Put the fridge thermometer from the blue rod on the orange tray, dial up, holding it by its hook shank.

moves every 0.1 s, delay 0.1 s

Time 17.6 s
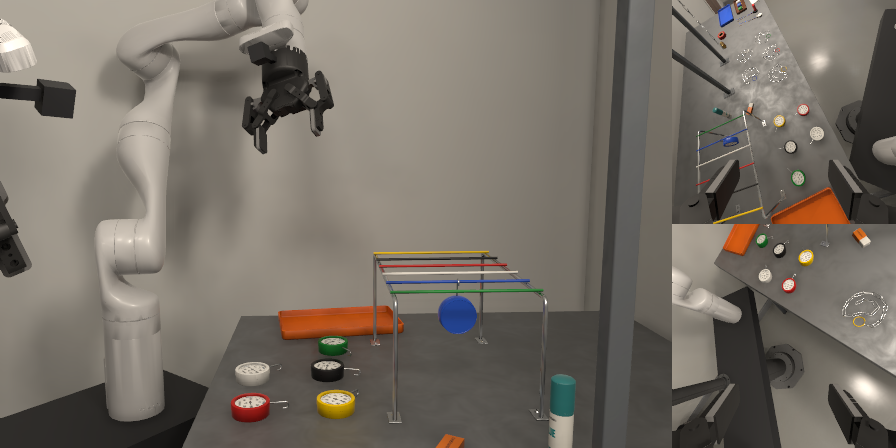C509 R428525379509589545558532425085e346449365 L482505480507581442409529529086e408463558

hold
L502501499500497502500
L505503498500493504500
L509506497499489507500
L512507496499486509500
L514508495499485510500
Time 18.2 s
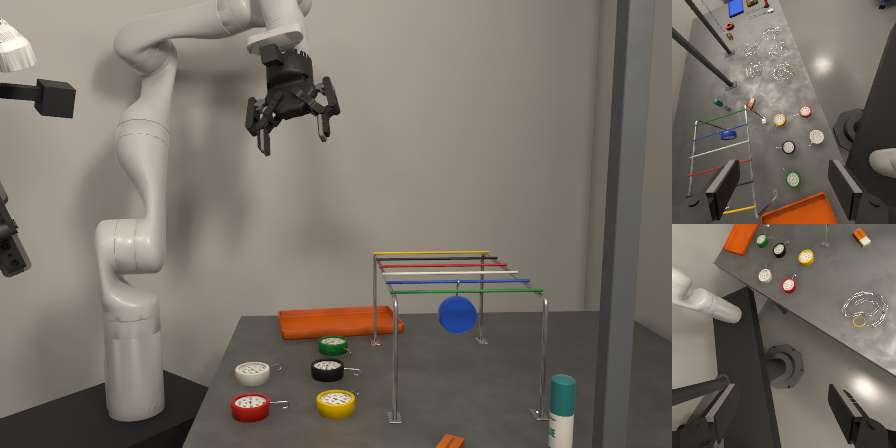C509 R428525379509589545558532425085e346449365 L486507479508581442403519514086e408459553

L514508494499484510500
L515508496499483510500
L514507496499484510494
L515507495499484510500
L515507495499484510490
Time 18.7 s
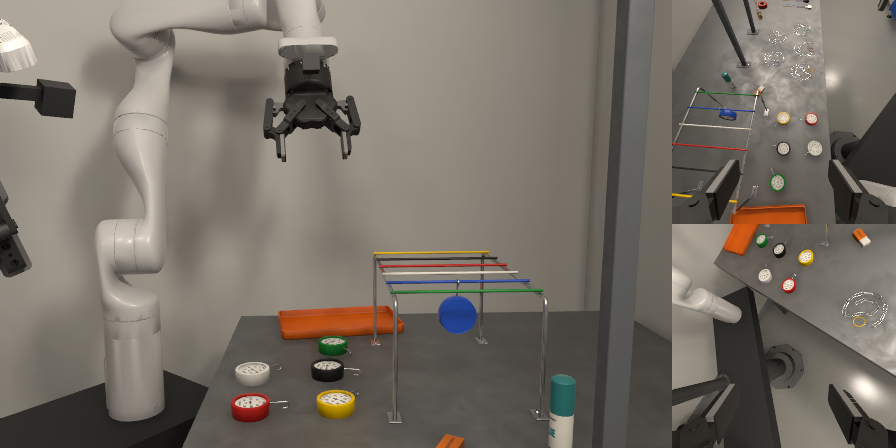C509 R428525379509589545558532425085e346449365 L494511476509582444401499483086e411453542

L515507495499484509500
L515507496499483509489
L514507495499484510500
L515507496499484510497
L515507496499484510500
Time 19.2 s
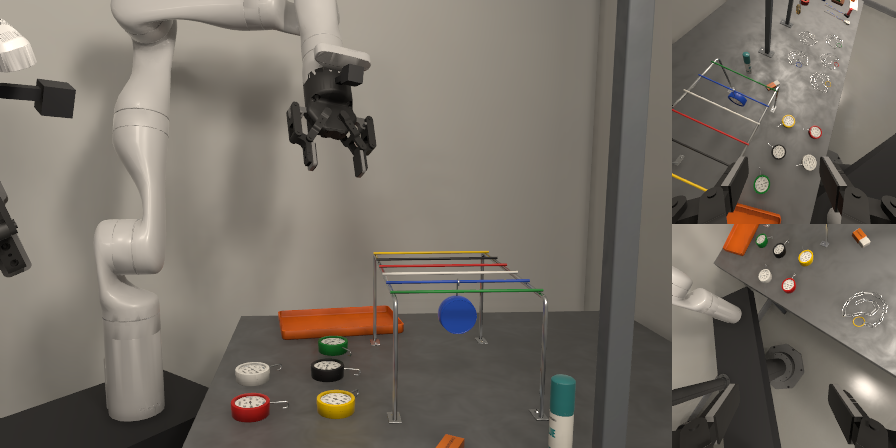C509 R428525379509589545558532425085e346449365 L502515473510583445413480454068e416448530

L515507495499484510496
L515507496499484509500
L515507496500484509496
L515507496500483510500
L515506496499483510497
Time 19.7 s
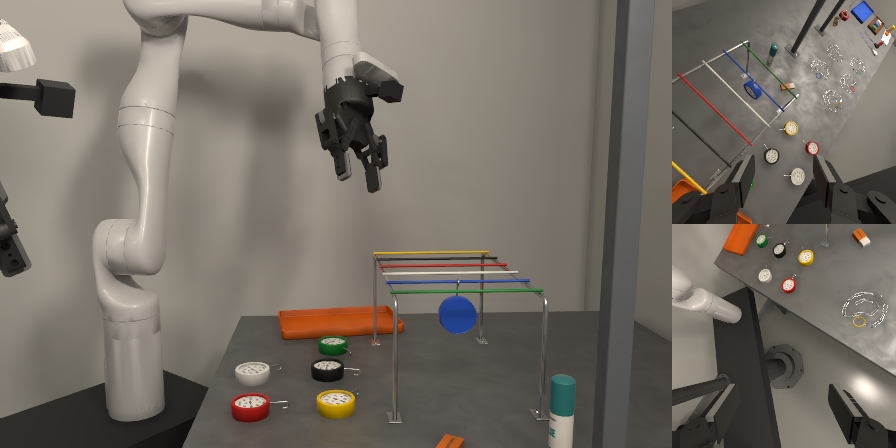C509 R428525379509589545558532425085e346449365 L510519471510584447437464431060e424446523

L514506496499484509500
L514507496499484509496
L514507496499484510500
L514506496499484510497
L514506495500484510500
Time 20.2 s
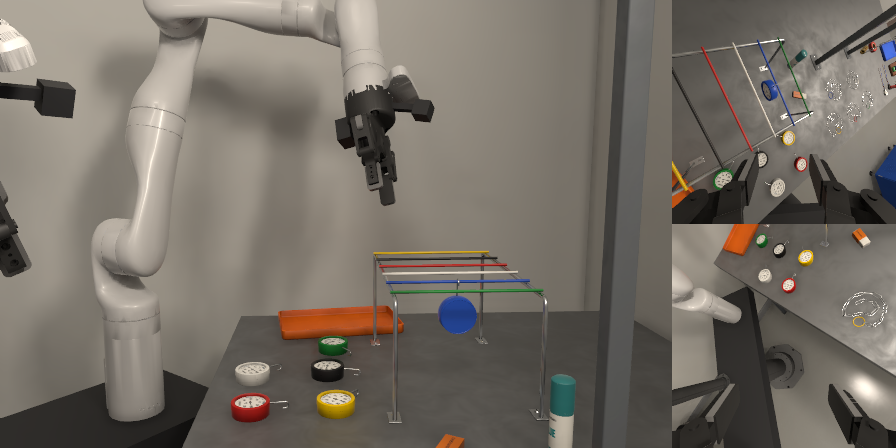C509 R428525379509589545558532425085e346449365 L518523468509585448469453417050e433448523

L513506496500484510496
L513506497499483509500e512501494
L512506496499483509496e511501493
L512506495499484509500e513502495
L512507496499484510497
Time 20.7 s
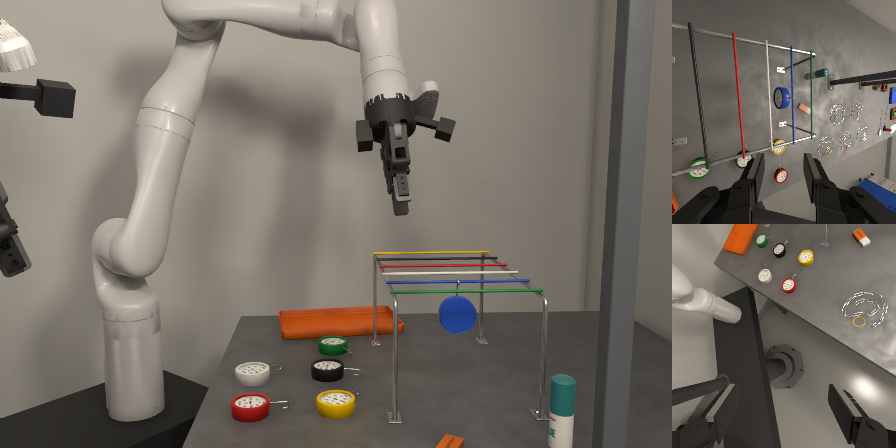C509 R428525379509589545558532425085e346449365 L525526466509586450506449414041e441449522

L512507496500484510500
L512506496500484510496
L511506496499484510500
L510506497499484510496
L510505496499484509500
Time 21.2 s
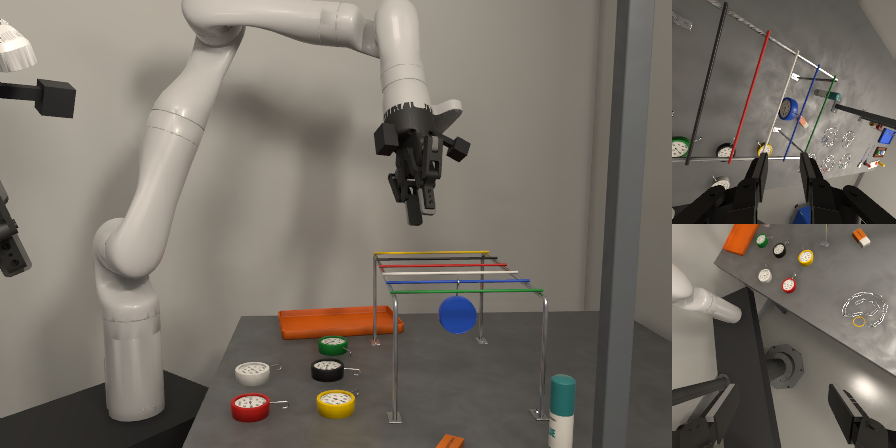C509 R428525379509589545558532425085e346449365 L531530464506587450538452421032e448451521

L509506496499484509500
L509506496499483510500e510502492
L508506496500484510500
L508506496500484510500
L508506496499484510500
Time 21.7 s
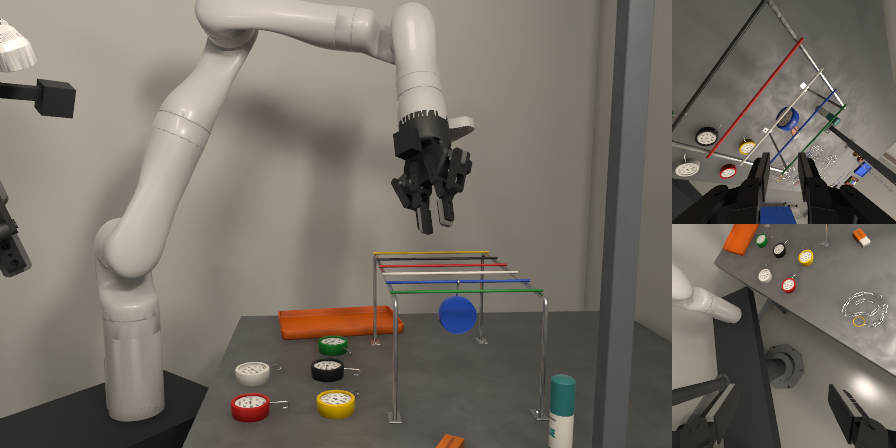C509 R428525379509589545558532425085e346449365 L536533462505587451572463441030e456453517

L507506496499484510500
L506506497499484510500
L505506496499484510500
L505507496499484510500
L504506496499484510500e506501492
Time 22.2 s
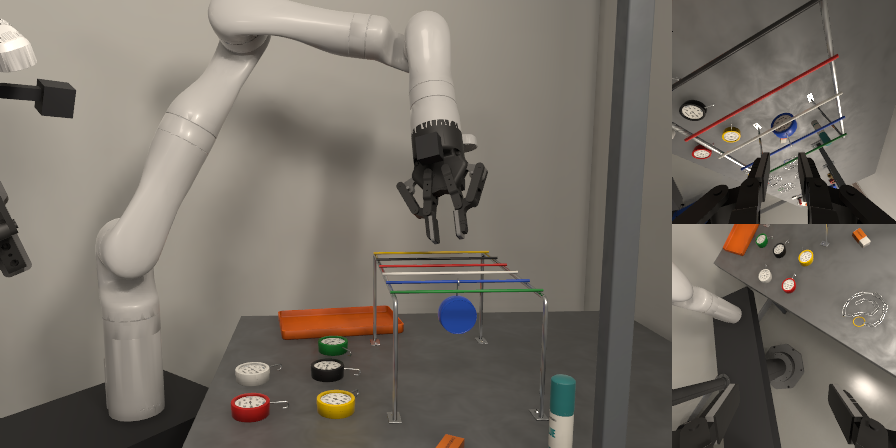C509 R428525379509589545558532425085e346449365 L539537460503587450592478467030e461455516

L503506497499484510500
L502505496499484510500
L502506496499484510500
L502505497499486509500
L501504498500490507500
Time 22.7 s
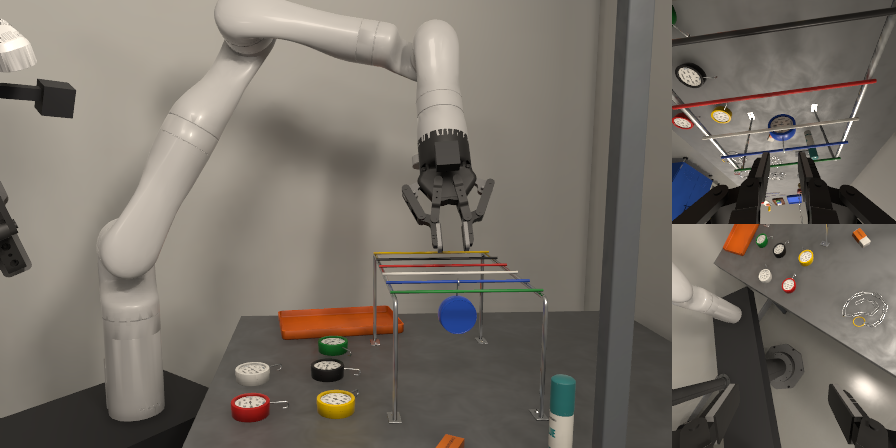C509 R428525379509589545558532425085e346449365 L540540458501586450600495494030e463456513

L500502498500494504500
hold
hold
hold
L499508496
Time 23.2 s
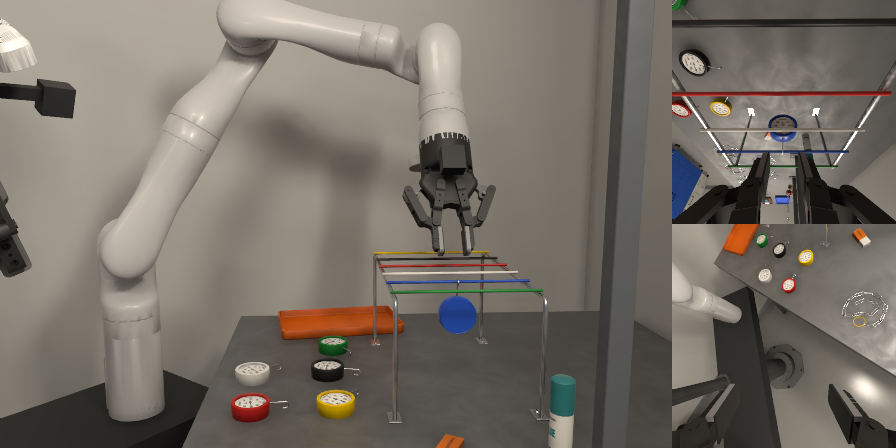C509 R428525379509589545558532425085e346449365 L540541457501586449600500502030e464456512

L499517491
L499521488500500500500e504501495
L499519489
L499516490
L500513493
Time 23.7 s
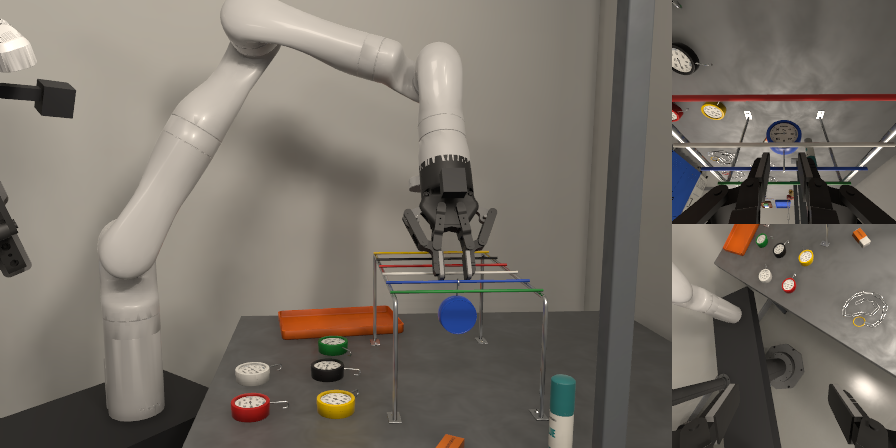C509 R428525379509589545558532425085e346449365 L540549452501586449600500502030e466457511

L500508495
L500504497
L500502499
hold
L500500500500499500470
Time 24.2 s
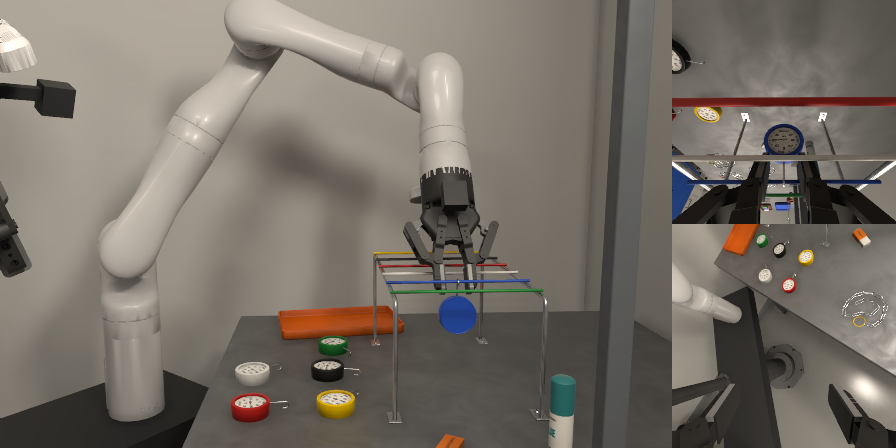C509 R428525379509589545558532425085e346449365 L540553451501586450600500502030e468458511

hold
hold
hold
L500500500
hold
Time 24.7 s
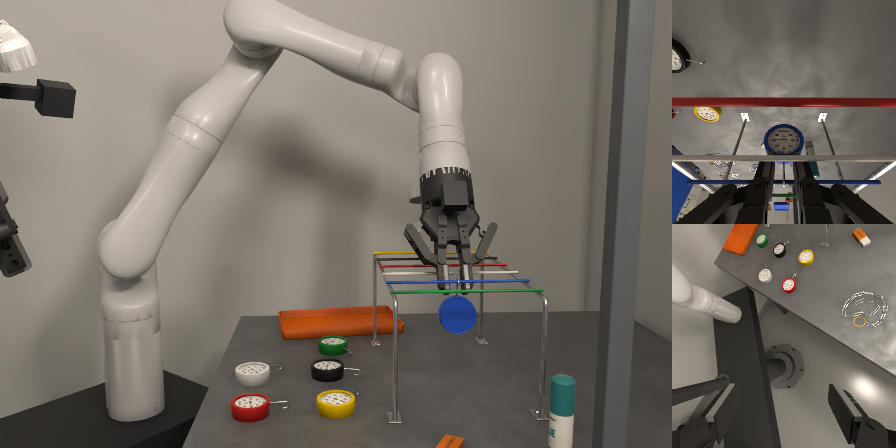C509 R428525379509589545558532425085e346449365 L540553451501586450600500503006e467458511

hold
hold
hold
hold
L500497500
L500495500
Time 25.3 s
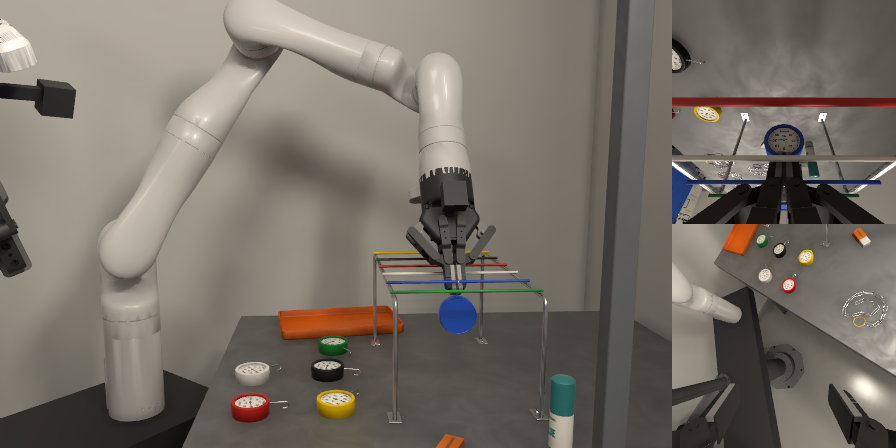C509 R428525379509589545558532425085e346449365 L540552451501586450600500503000e467458511

L500494501
L500495503
L500495506
L500496509
L500496510
